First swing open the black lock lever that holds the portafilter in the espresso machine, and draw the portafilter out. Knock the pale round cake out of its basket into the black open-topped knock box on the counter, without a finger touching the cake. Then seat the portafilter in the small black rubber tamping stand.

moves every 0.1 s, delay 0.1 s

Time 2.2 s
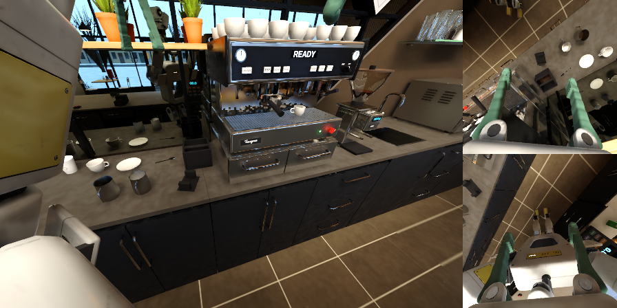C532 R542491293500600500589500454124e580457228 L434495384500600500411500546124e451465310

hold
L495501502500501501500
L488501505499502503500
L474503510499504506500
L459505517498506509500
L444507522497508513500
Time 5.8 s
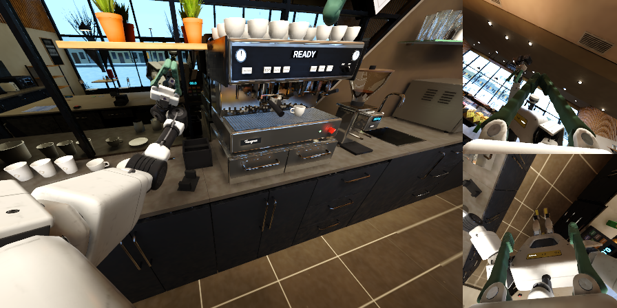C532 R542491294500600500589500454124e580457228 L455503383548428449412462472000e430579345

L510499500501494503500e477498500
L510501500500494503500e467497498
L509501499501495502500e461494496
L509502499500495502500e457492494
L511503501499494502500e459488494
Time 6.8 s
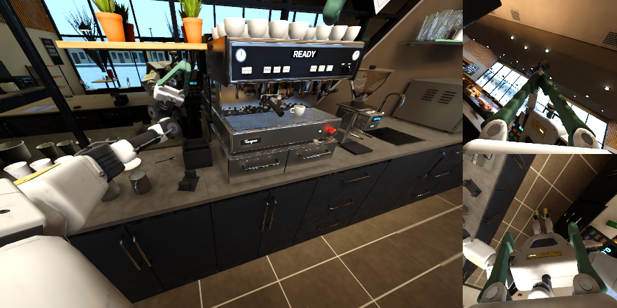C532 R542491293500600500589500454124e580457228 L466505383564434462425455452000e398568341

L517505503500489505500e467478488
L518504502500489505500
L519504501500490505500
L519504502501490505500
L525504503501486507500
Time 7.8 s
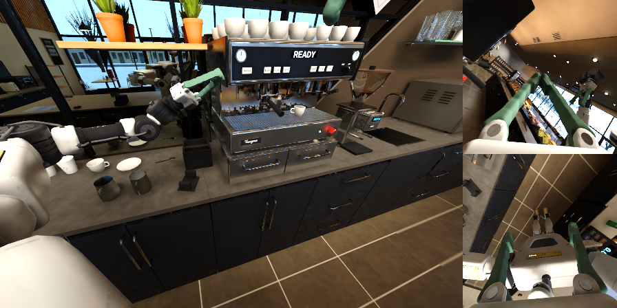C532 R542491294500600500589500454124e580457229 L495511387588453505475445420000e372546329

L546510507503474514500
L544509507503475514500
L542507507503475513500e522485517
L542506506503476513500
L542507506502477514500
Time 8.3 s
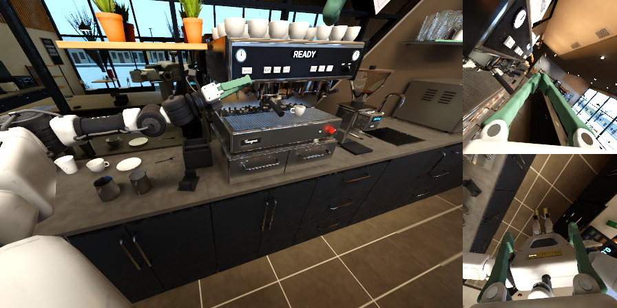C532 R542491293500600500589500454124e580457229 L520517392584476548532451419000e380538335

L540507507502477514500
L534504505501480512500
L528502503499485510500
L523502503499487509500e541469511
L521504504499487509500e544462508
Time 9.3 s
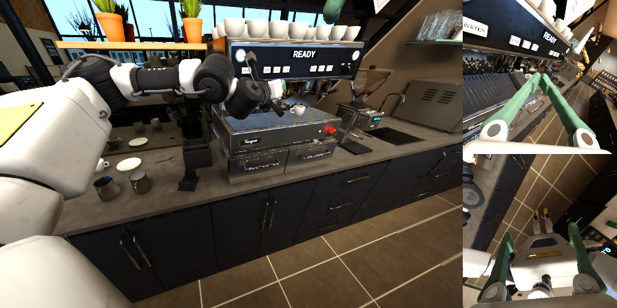C532 R542491293500600500589500454124e580457228 L545521396556502583580473447000e421512346

L514501503495492509500e550474489
L515503503495492509500e549475486
L518503503495491511500e553476483
L522503503492489515500e563476477
L524503503490488517500e567473468
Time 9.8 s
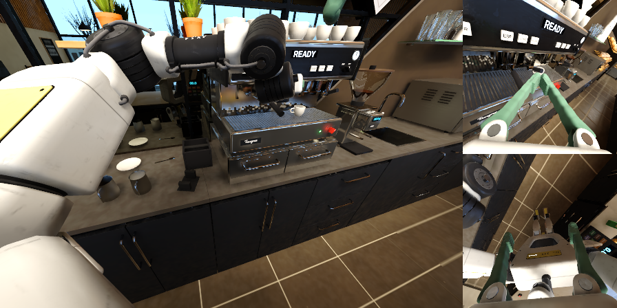C532 R542491293500600500589500454124e580457228 L553522398541518589591485461000e446500341

L520503501492490515500e556475466
L514501500494493510500e541481470
L506501500496496505500e523490482
hold
hold
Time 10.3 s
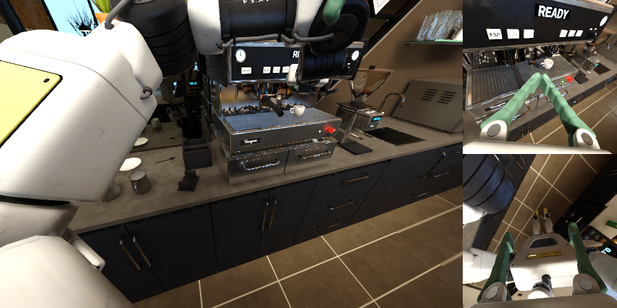C532 R542491293500600500589500454124e580457229 L561523399524534591597500475000e470489327

hold
L502501505
L504501510e500500500
L506501520e503502500
L507501528
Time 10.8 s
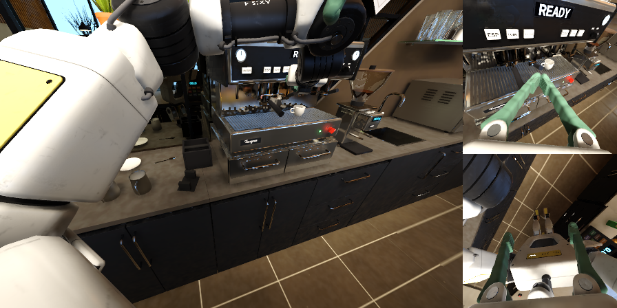C532 R542491293500600500589500454124e580457228 L561523402524534591597500475000e471489327

L507503535
L508503537501501500500
L509503536
L508504533
L506508526
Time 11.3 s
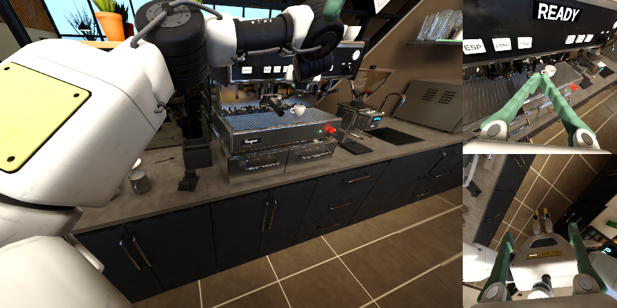C532 R542491293500600500589500454124e580457228 L566524420524534591597500475000e476495328

L504514518
L502520510
L501523505
L499533503
L498538505
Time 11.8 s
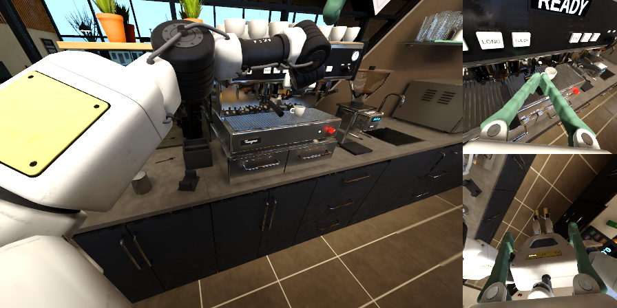C532 R542491294500600500589500454124e580457229 L568531427525532591597499474000e479501331

L497536508
L496534510
L496529510
L497521509
L497517508
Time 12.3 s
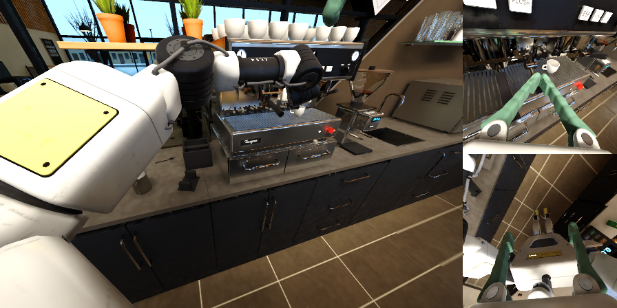C532 R542491293500600500589500454124e580457230 L568541427525532591597499474000e478506334

hold
hold
hold
L498512506
L498506504e503497497
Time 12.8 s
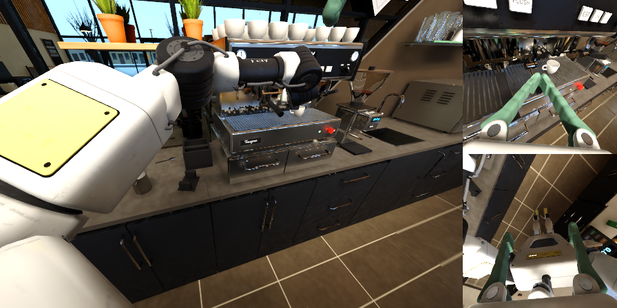C532 R542491294500600500589500454124e580457230 L568541427525532592597499474000e478506335

L497496501497498501500
L496488497498496499500
L497486496e502498498
Le498508505
Le497515509
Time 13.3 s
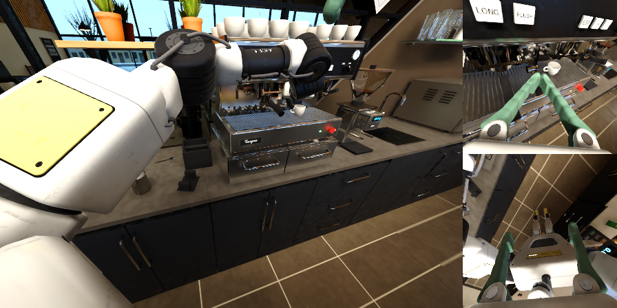C532 R542490293500600500589500454124e580457228 L566537425522534592597498477000e479504331

Le497515509
Le497516509
L501502502e497517509
L501500500500500500500e497516508
Le497517507
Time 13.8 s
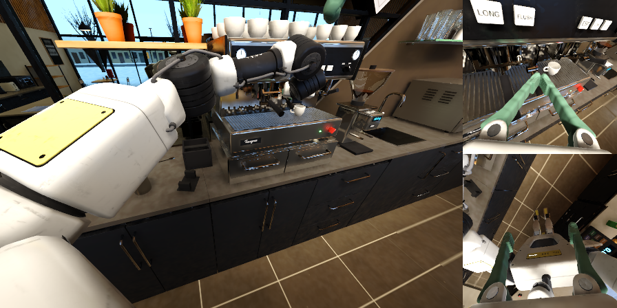C532 R542490293500600500589500454124e580457228 L567537425522534591597498478000e477511336

Le497517507
Le497517506
Le498519507
L501500502e497517506
Le498519506
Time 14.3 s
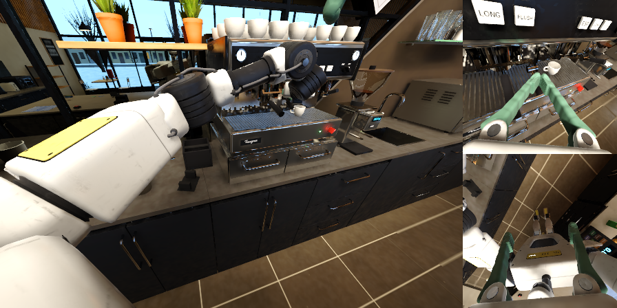C532 R542490293500600500589500454124e580457228 L567537425522535591597499478000e476520340

Le498518505
Le498518505
L494499499500496498534e501516502
L483497498498488495500
L474495497497482492500
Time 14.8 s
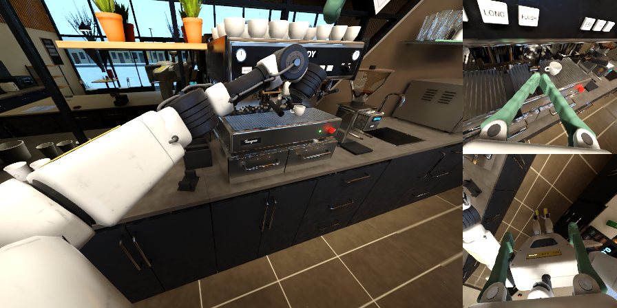C532 R542490293500600500589500454124e580457228 L565536425518535592598496482004e476529342

L469498497496477491500
L468501499496477491500
L472505502496480492500
L477512508497485495500e508505496
L485516515498491497500e501504500
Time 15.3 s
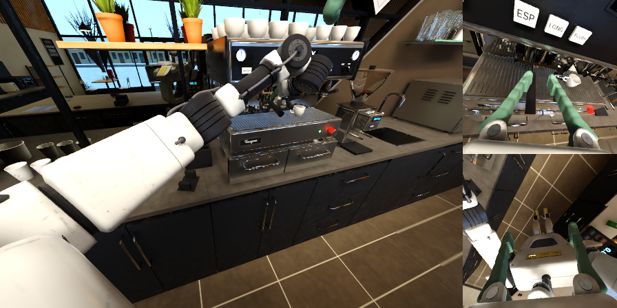C532 R542491293500600500589500454124e580457229 L549536425491541591596481518034e483532338

L492517520e497501502
L496512522501499500500e497497501
L497511521e498497501
L497509519500500500500e499498500
L497508517
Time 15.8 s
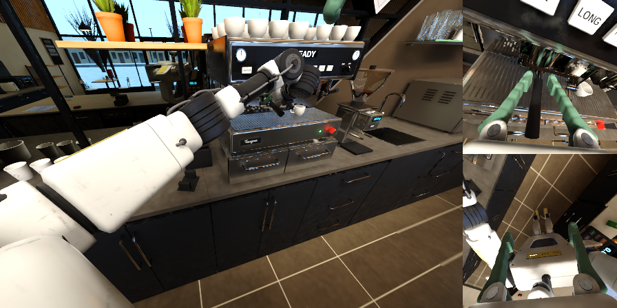C532 R542490293500600500589500454124e580457228 L545544435485542590595480525034e483531338

L498505513
L499505508500500500466
hold
hold
hold
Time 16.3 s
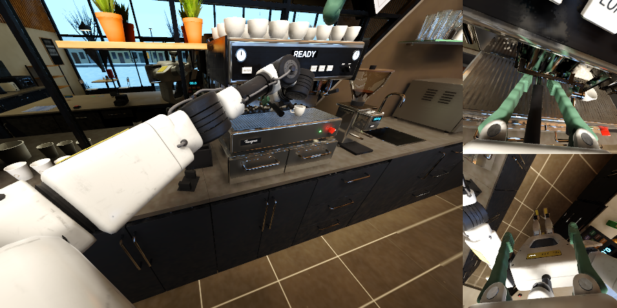C532 R542491293500600500589500454124e580457228 L545546440485542590595480525031e484530337

hold
hold
hold
hold
hold
hold
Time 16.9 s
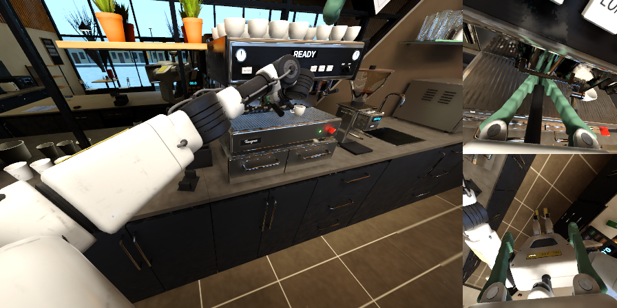C532 R542491293500600500589500454124e580457228 L545546440485542589595480525011e484531338

L501500498500501500500
L502500495
L503500488499502500500
L504500481498503500500
L505500473499505500500
L506500468499506500500
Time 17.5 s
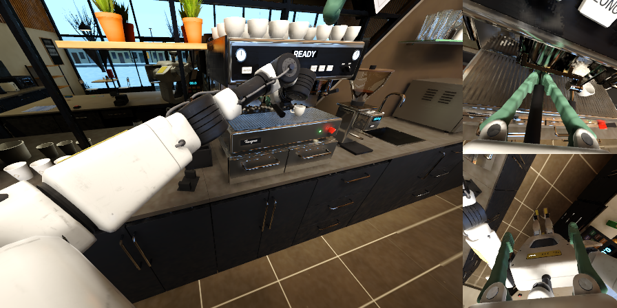C532 R542491293500600500589500454124e580457228 L546546435488543589595480522011e481533339

L505500466500506500500
L502500465501506500500e501541500
L493503465502507500500e499558497
L482505469504508499500e498567492
L472505476505507498500e492564490
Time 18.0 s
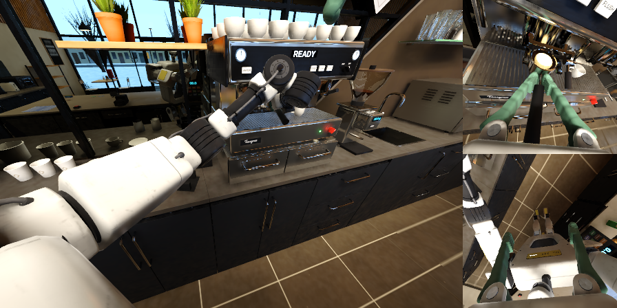C532 R542491293500600500589500454124e580457228 L547547417501543590597479509011e479553340

L466507482505506498500e482559492
L462506486506506498500e469551496
L456506491507507498500e454547499
L451506496507508497500e440541502
L447505502506508497500e429533502
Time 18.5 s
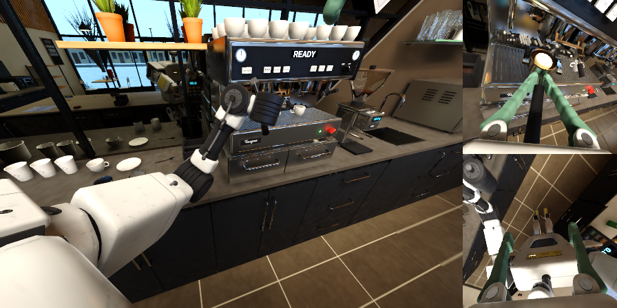C532 R542491293500600500589500454124e580457228 L529550408515533593597475493011e466584337

L447502506506508496500e426522501
L452501509505507496500e427509502
L457502510504505497500e425500501
L458503513503504496500e421498494
L456505515503505495500e418498485
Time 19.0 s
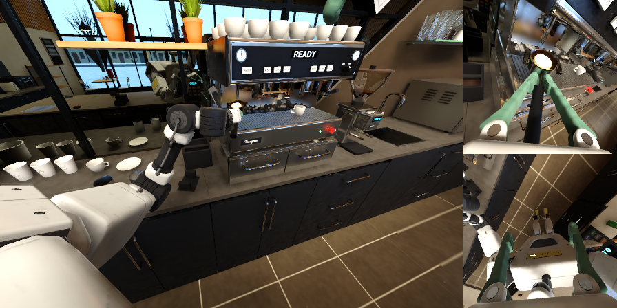C532 R542491293500600500589500454124e580457228 L503552411529522593593470478011e428593337

L453506517503505495500e419495478
L451507519503504495500e428495472
L452510521502503494500e441498469
L456516523501503493500e455503470
L461522526501502493500
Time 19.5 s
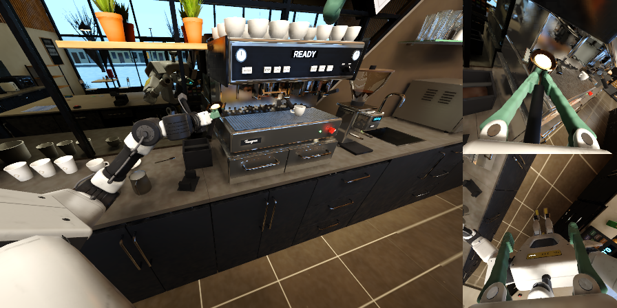C532 R542491293500600500589500454124e580457228 L479557421539516591587463469011e390592326

L466528528500502493500
L470531529499501493500
L474534529498500493500
L478537530498500493500
L482540530498500492500
